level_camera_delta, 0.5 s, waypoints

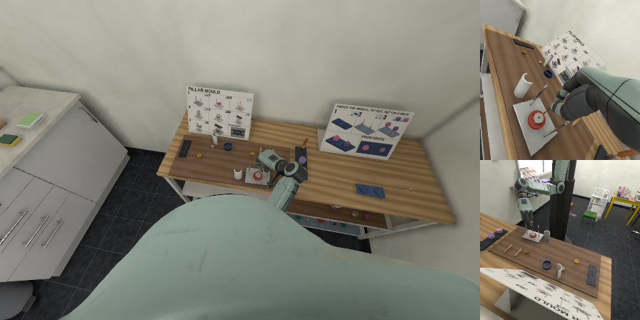R 114 802 444, -11 98 18, -50 -21 84, 0, tips 28 50 148, 27 68 151, 8 52 82, -13 49 72. Camera 943, 0 86 52, 100 0 0

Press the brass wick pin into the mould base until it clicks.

R500505500t501505498i500495499m500500500r500500500
